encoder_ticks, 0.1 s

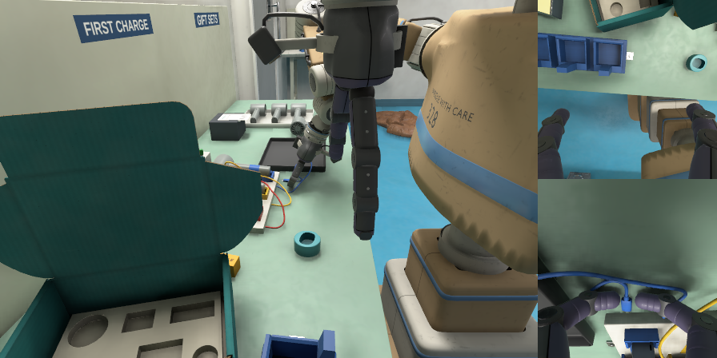R joints 111 24 -127 134 -70 -29 121, 366 -253 0, 39 -10 -91, 25 97 0, 14, tips 0 -15 130, 0 15 130. L joints 157 29 -119 113 -76 52 -104, 319 241 273, 0 0 -100, 0 -100 0, 126, tips 0 75 146, 0 -74 147. Torso joints 394. Base. Camera 377 517 419, 6 -88 -47, -100 -4 -5
3308,2324,607,3577,1250,1720,3423,14,0,-15,130,0,15,130,3837,2379,698,3335,1183,2641,866,126,0,75,146,0,-74,147,394,0,0,2048

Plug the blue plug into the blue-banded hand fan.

3308,2328,608,3574,1253,1719,3409,14,0,-15,131,0,15,130,3837,2378,698,3334,1183,2641,866,126,0,75,146,0,-74,147,394,0,0,2048
